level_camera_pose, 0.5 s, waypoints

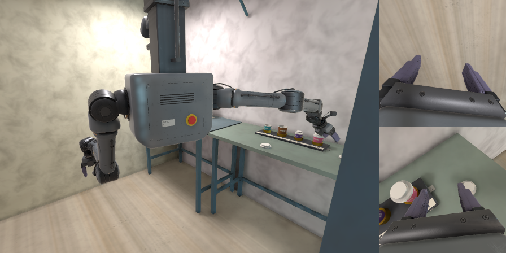R 847 391 1091, 72 68 15, 21 -1 -98, 65. L -606 622 1089, 2 100 9, 96 -4 27, 94. Base. Camera 1299, 0 28 96, 100 1 0
R712598523572568515521499402065 L348656522502600509596496527094 B500500500

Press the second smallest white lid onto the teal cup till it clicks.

R719610505575566508511500401065 L349656522
